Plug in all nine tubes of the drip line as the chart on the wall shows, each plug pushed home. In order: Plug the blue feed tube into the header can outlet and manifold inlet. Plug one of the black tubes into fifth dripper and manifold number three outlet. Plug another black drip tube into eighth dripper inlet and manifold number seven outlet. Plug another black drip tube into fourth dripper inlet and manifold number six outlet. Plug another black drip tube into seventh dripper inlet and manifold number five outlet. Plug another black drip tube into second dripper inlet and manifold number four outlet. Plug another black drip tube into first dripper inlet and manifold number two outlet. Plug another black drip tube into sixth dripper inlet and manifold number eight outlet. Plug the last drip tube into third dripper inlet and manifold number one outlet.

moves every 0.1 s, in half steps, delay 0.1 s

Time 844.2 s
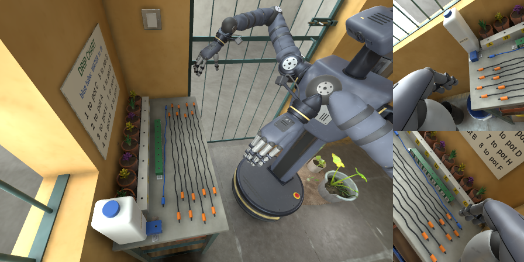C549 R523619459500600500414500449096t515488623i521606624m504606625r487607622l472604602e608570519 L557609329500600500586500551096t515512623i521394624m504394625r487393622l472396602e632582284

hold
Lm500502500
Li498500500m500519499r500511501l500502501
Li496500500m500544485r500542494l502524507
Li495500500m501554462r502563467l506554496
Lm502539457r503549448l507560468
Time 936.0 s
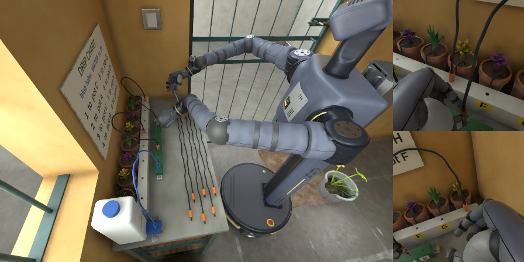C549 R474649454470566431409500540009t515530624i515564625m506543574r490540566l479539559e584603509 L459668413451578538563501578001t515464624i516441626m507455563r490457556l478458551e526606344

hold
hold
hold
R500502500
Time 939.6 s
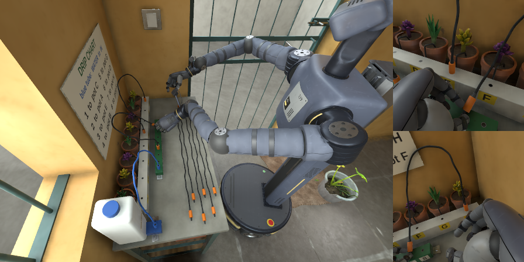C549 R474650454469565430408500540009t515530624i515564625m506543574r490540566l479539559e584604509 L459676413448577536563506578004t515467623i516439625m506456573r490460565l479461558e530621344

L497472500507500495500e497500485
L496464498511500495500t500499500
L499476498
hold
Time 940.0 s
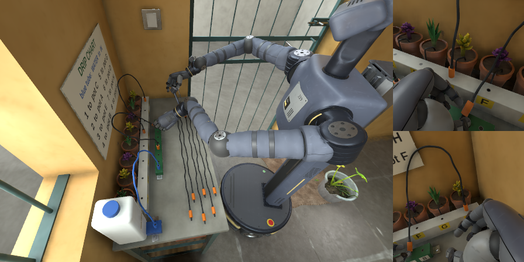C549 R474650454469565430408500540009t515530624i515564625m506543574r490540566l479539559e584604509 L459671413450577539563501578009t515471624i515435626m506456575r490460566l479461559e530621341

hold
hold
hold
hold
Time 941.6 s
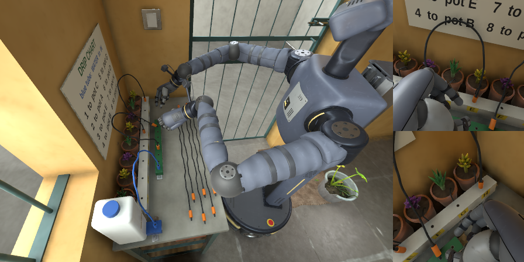C549 R459655428473573437436535568012t515527624i515566625m506543574r490540566l479539559e556604484 L472642389460573555580499560009t515470624i515435626m506456575r490460567l479461560e529609299

R481552467497524475500 L493488414508534504500
R487546478497524475500 L494492429508534504500
R491538487497522475500 L496496442508534504500
R494526492498520480500 L496498459505528504500
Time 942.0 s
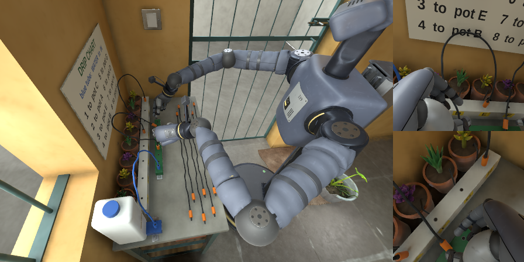C549 R455667420477576440457548576012t515527624i515566625m506543574r490540566l479539559e548608468 L471639371474568568593499537009t515470624i515435626m506456575r490460567l479461560e542606274

R498516494498514484500 L495500476505522504500r500500499
R499508498499508491500 L499498491
R500502500 L500498497
hold
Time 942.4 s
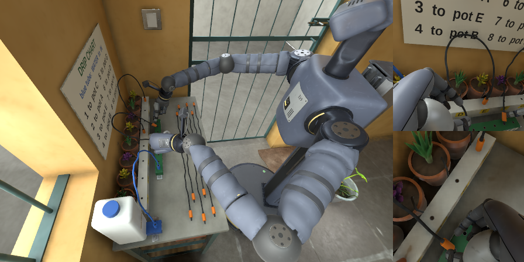C549 R454671418480578441472553580012t515527624i515566625m506543574r490540566l479539559e545609460 L471639365484565574598500521009t515470624i515435626m506456575r490460566l479461560e548604267

L498500501500500500500
hold
R497500500t500501500 L500500500
R494508495t501509498i501493498m500500499r500500499l500500499
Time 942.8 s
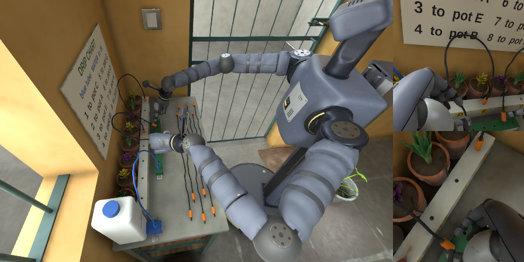C549 R455671418480578441472553580012t515527624i515566625m506543574r490540566l479539559e545609460 L471639365484565574598500521009t515470625i515435626m506456575r490460566l479461560e547604267

R492514489501500502500t500502500i500499500m499500500r500499500l500499500
R491518484t500510497i501492498m500500499r500500499l500500499
R492518486500500503500t501518494i502483494m500500497r500500497l500500498
R495514489501500504500t500502500i500499500m500500501r500501500l500500501
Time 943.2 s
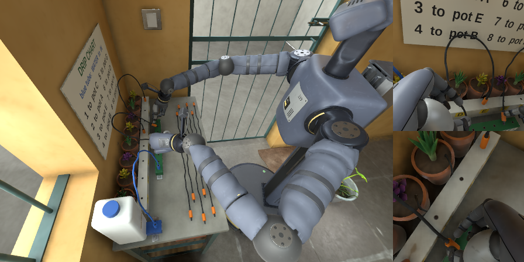C549 R453673416479578441471553580004t515533623i516562624m506543574r490540566l479539559e544610456 L471639365484565574598500521009t515470625i515435626m506456575r490460566l479461560e547604267

R495508493t499489503i498510503r500500501
Rt499486504m500500502
Rt500488502
Rt501496500
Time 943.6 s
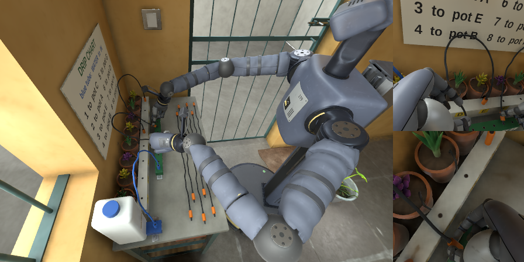C549 R452675415478578441470552580007t515531624i515563625m506544575r490540566l478539560e544611454 L471639365484565574598500521009t515470625i515435626m506456575r490460566l479461560e547604267

Rt500501499
Rt500503500
hold
hold
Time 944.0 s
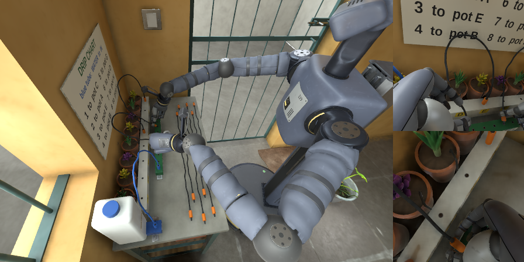C549 R452676415478578441470552580011t515528624i515564625m506544575r490540566l478539560e544611454 L471639365484565574598500521009t515470625i515435626m506456575r490460566l479461560e547604267

hold
Rt500506500i501496500
hold
Rt500506500i500495500
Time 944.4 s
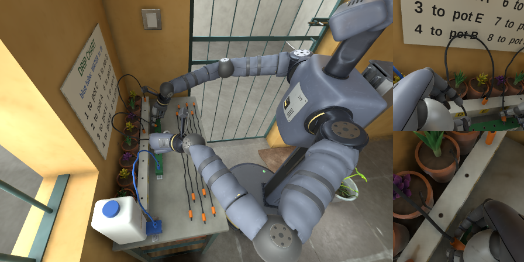C549 R452676415478578441470552580006t515532625i516562625m506543574r490540566l478539560e544611454 L471639365484565574598500521009t515470625i515435626m506456575r490460566l479461560e547604267

Rt500506499i500496500
Rt500505498i500496499
Rt502516494i503485494m500500497r500500498l501500498
Rt503526489i505475488r500500497
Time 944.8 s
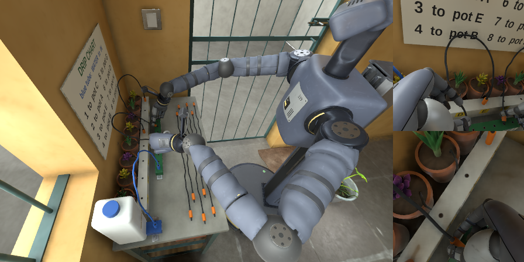C549 R452675415478578441470552580001t515535624i515560626m506543574r490540566l478539560e544611454 L471639365484565574598500521009t515470625i515435626m506456575r490460566l479461560e547604267

Rt503529487i505472486m500500497r500500497l501500497
Rm500500497r500500497
Ri505473487m500500497r500500497l501500497
Rm500500497r500500497
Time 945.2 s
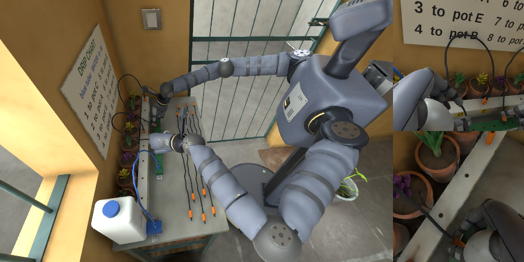C549 R452675415478578441470552580000t515536624i517559625m506544571r490540562l479539557e544611454 L471639365484565574598500521009t515470625i515435626m506456575r490460566l479461560e547604267

Rm500500497r500500497l500500498
Rm500500497r500501497l500500498
R501498502499498506500
R503492500499494513500m500500497l500501498
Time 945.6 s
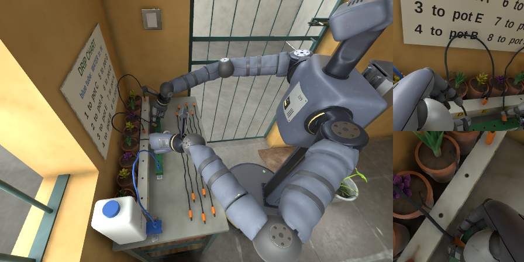C549 R452675415478578441470552580000t515537624i517559625m506544567r491540559l479539554e544611454 L471639365484565574598500521009t515470625i515435626m506456575r490460566l479461560e547604267

R506488501501490522500t504528487r499501498
R507484500500486527500
R509484499499484530500m500501498r499501499l500501499e522498558
R512486499500484532500e521498554
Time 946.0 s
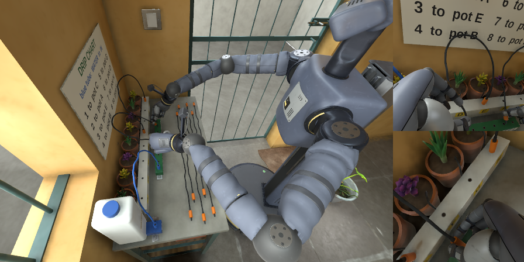C549 R452672415470573439455545577000t515537624i517559625m507544564r490541556l479540552e547612463 L471639365484565574598500521009t515470625i515435626m506456575r490460566l479461560e547604267

R512490499499484533500
R510494500499484533500r500502499l500501499
R510496500500484532500
R510498500500484532500
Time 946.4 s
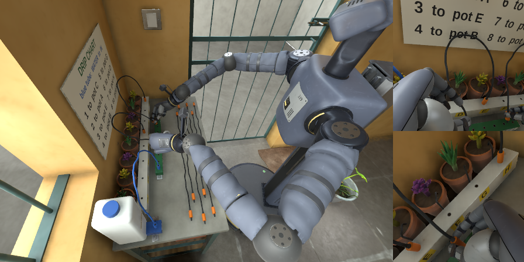C549 R454670414460565435436532570000t515537624i517559625m507545562r490543556l478541551e552613474 L471639365484565574598500521009t515470625i515435626m506456575r490460566l479461560e547604267

R510498500498484531500
R510498500498484531500
R511500502500484532500e531542520
R511500502499486533500e535548515
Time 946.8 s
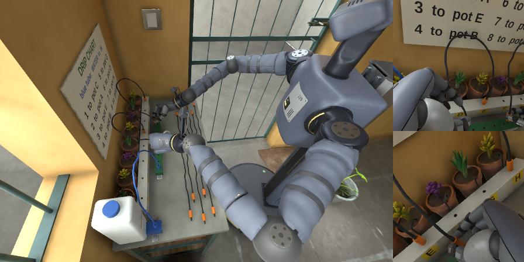C549 R456669414455554429422515561000t515537624i517559625m507545562r490544555l478542550e558620480 L471639365484565574598500521009t515470625i515435626m506456575r490460566l479461560e547604267

R508500501498488528500
R507502500499490520500
R504500502501494512500
hold
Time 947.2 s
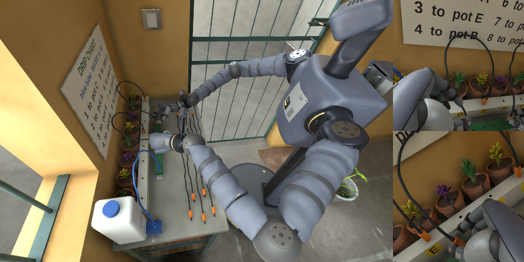C549 R458669414452546425416501554000t515537624i517559625m507545562r490544555l478542550e564629482 L471639365484565574598500521009t515470625i515435626m506456575r490460566l479461560e547604267

hold
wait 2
Rt506528488
R499502498
R499508491500500493500
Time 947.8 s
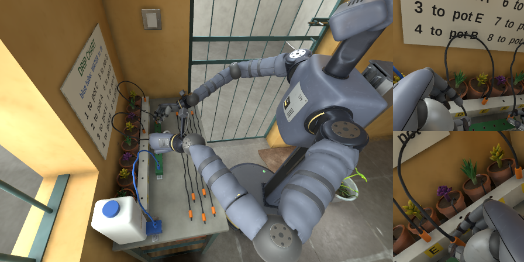C549 R458669414452545425416500554000t515537624i517559625m507545562r490544555l478542550e565630482 L471639365484565574598500521009t515470625i515435626m506456575r490460566l479461560e547604267

R497514485499500488500
R494512492500500493500
R497510500
R498506504
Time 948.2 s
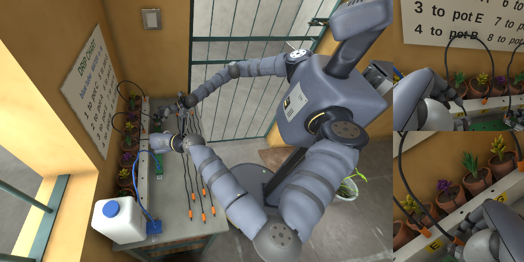C549 R458672412455548425416505554000t516537624i517559625m507545562r490544555l478542550e563629481 L471639365484565574598500521009t515470625i515435626m506456575r490460566l479461560e547604267

R498506504
R500506503
R500508500
hold
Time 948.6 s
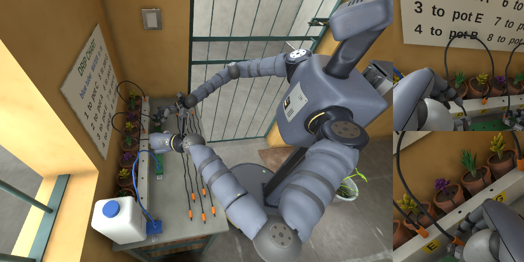C549 R457673413455548425416505554000t516537624i517559625m507545562r490544555l478542550e563629480 L471639365484565574598500521009t515470625i515435626m506456575r490460566l479461560e547604267

hold
hold
R504504502505500497500
R504502502511500495500
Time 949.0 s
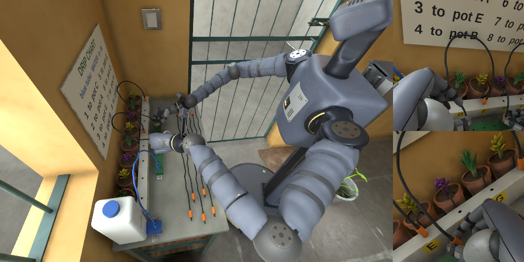C549 R457673413455548425416504554000t517537624i517559625m507545562r490544555l478542550e563630480 L471639365484565574598500521009t515470625i515435626m506456575r490460566l479461560e547604267

R503502505513500494500
R505502504514500492500t503528487
R505502507514500492500
R505502507514500492500e484466502
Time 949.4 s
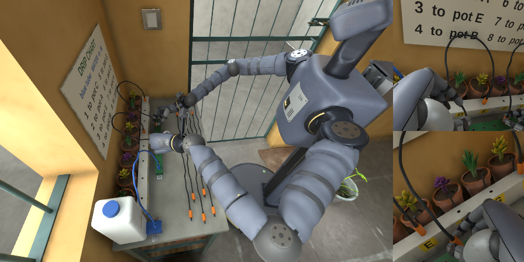C549 R457673413457556429416503554000t517537624i517559625m507545562r490544555l478542550e560624481 L471639365484565574598500521009t515470625i515435626m506456575r490460566l479461560e547604267

R505504507513500494500e486468500
R505504504509500496500e493480500
R505504504505500497500
hold
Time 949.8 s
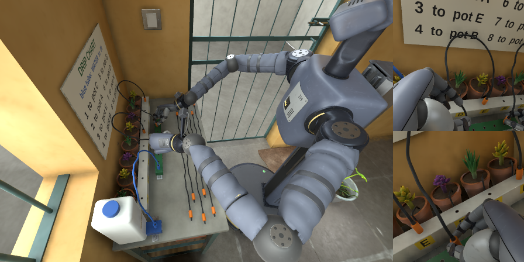C549 R458673414459562433416502554000t517537624i517559625m507545562r490544555l478542550e558619481 L471639365484565574598500521009t515470625i515435626m506456575r490460566l479461560e548603267

hold
R502506503
hold
hold
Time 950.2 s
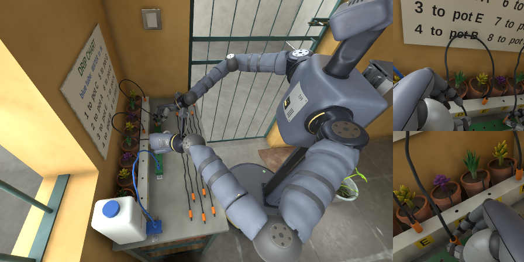C549 R458673414459563434416502554000t517537624i517559625m507545562r490544555l478542550e557618481 L471639365484565574598500521009t515470625i515435626m506456575r490460566l479461560e548603267

Rt501527487
hold
hold
R503508505t502531485i505469484
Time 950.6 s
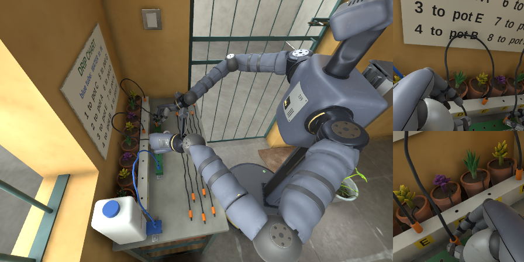C549 R458673414459563434416502554000t517537624i517559625m507545562r490544555l478542550e557618481 L471639365484565574598500521009t515470625i515435626m506456575r490460566l479461560e547603267

R505512507t503533483i506467481
R505518507
R505524507t503534483i506466481
R503530505i506467482
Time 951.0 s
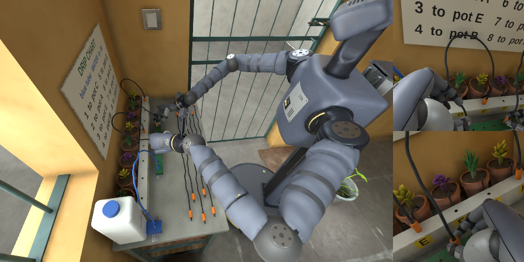C549 R458673414459563434416502554000t517537624i517559625m507545562r490544555l478542550e558619481 L471639365484565574598500521009t515470625i515435626m506456575r490460566l479461560e547603267

R505532504
R505536504
R505538504t501534482
R506536501
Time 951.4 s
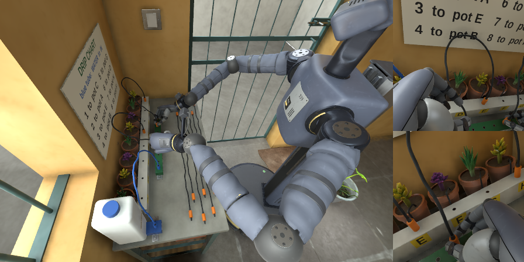C549 R458675415458562434416501554000t521537624i517559625m507545562r490544555l478542550e558621480 L471638365484565574598500521009t515470625i515435626m506456575r490460566l479461560e547603267

R506530501
R504518502
R503506500
R503498500
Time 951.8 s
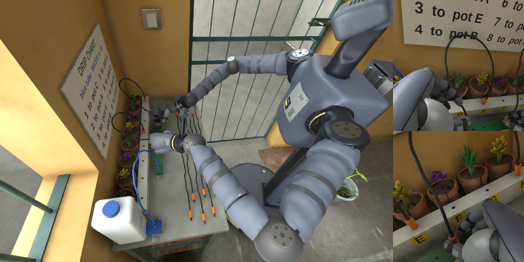C549 R458676415458562434416501554000t524538623i517559625m507545562r490544555l478542550e559621480 L471638365484565574598500521009t515470625i515435626m506456575r490460566l479461560e547604267

R503494500
R503494500
hold
hold
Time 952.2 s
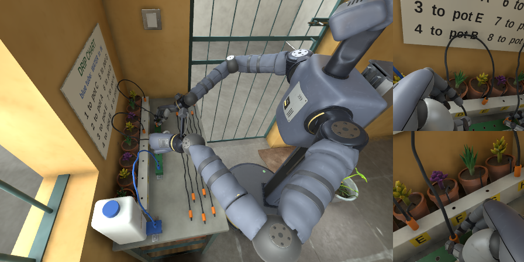C549 R458675415459564434416502554000t521538624i516560625m507545562r490544555l478542550e558620481 L471639365484565574598500521009t515470625i515435626m506456575r490460566l479461560e547604267

hold
hold
hold
hold
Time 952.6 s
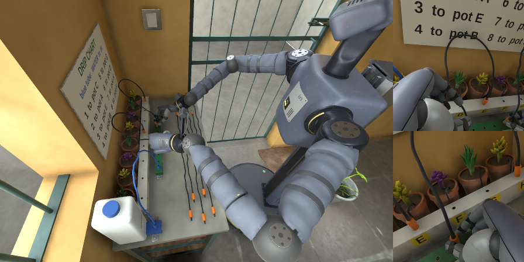C549 R458675415459564435416502554000t521538624i516560625m507545562r490544555l478542550e558620481 L471639365484565574598500521009t515470625i515435626m506456575r490460566l479461560e548603267

R502500499t500530485i506469484
R500502500t500514495i503485495
Rt500499500i500501500
R502500499t499498500i499502500
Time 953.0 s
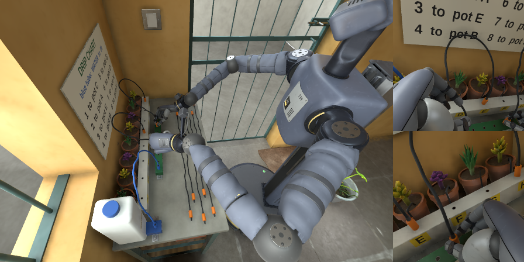C549 R458675415459564434416502554000t522537624i516560625m507545562r490544555l478542550e558620480 L471639365484565574598500521009t515470625i515435626m506456575r490460566l479461560e547603267

Rt499498500i499503500
R500496500502500499500t499498500
R500486500511500495500
R499476498520500491500i500499500e475444493
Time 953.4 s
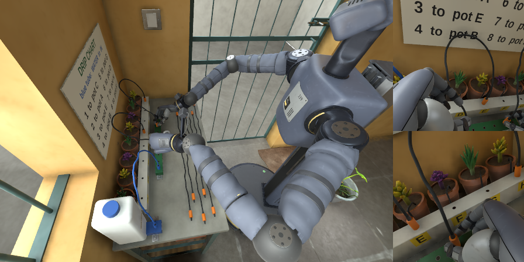C549 R459675415460565435416502554004t521535624i515563626m507545562r490544555l478542550e558620480 L471639365484565574598500521009t515470625i515435626m506456575r490460566l479461560e547603267

R498472497522500489500t498497500m500499503r500498502l501499502e472438488
R500476497519500489500t496497500m500499504r500499504l500499503
R502486499513500494500m500499508r500498507l501498506
Rt497499501m500500505r500500504l500500504
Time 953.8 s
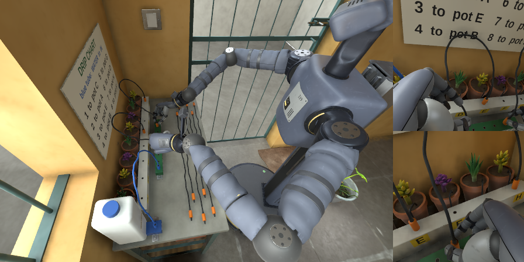C549 R459670415465576446416500554006t518532624i515563626m507544566r490542558l478541553e553609479 L471639365484565574598500521009t515470625i515435626m506456575r490460566l479461560e547604267

Rm500500503r500500502l500500502
Rt498500500m500500502r500500502l500500502
Rt498505500i500495500m500500505r500498504l501499504
R499502498t499506500l501499503
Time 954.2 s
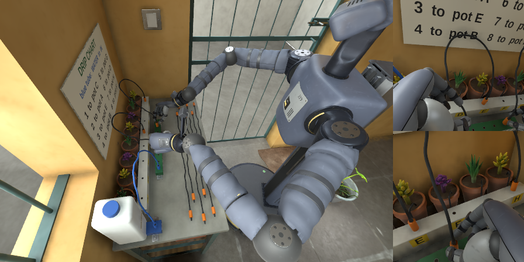C549 R459670415465577447416500554006t516531625i515562626m507543571r490541563l478540557e553607478 L471639365484565574598500521009t515470625i515435626m506456575r490460566l479461560e547604267

R496502498i501494500
Rt500506500i501494500r500500501
Rt500505500i501494500
R500500500t500503499i500497499
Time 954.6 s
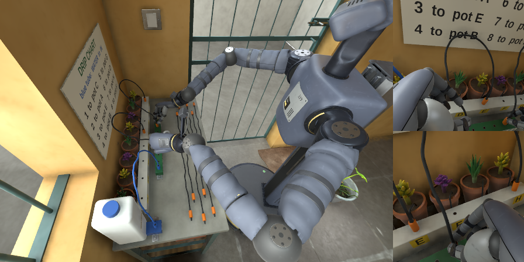C549 R458670415465577447416500554000t515537625i516556626m507543574r490540566l479539559e552608478 L471639365484565574598500521009t515470625i515435626m506456575r490460566l479461560e547604267

R500502500t501516494i502484494m500500498r500501499l500500499
R500506500t503527489i505473488m500500497r500500497l501500497
R502508499t504535484i507468483m500500497
R503516500m500500497r500500497l501501497
